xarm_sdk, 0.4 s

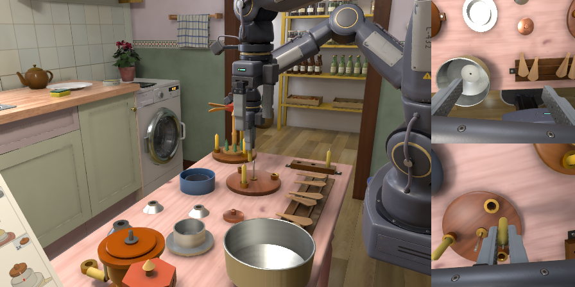R 571 -87 111, -1 0 -100, 0 -100 0, 13. L 382 250 300, 0 0 -100, 0 -100 0, 110. Base. Camera 41 907 482, 53 -79 -31, -83 -55 -1
right.set_servo_cartesian([571.3, -87.3, 111.2, 179.9, 0.3, -0.1])
right.set_gripper_position(100)
left.set_servo_cartesian([381.9, 250.2, 299.7, -180.0, 0.1, 0.0])
left.set_gripper_position(850)
base.move(0.0, 0.0, 0.0)

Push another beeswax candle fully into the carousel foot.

right.set_servo_cartesian([591.4, -66.3, 96.8, 180.0, 0.0, -0.2])
right.set_gripper_position(0)
left.set_servo_cartesian([382.0, 250.3, 299.8, -180.0, 0.1, 0.0])
base.move(-0.1, 0.2, 0.0)
